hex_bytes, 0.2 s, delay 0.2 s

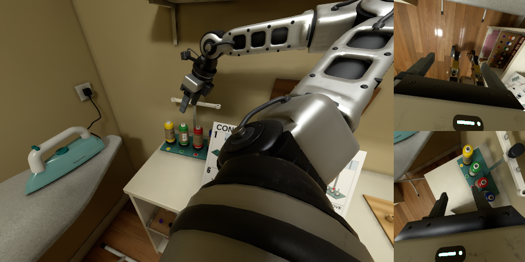R -29 227 475, -36 91 23, 54 0 84, 58. L -334 227 -97, 0 100 0, 41 0 91, 110. Base. Head -66 35. Camera 537, 0 58 81, 100 0 0

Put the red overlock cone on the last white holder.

done
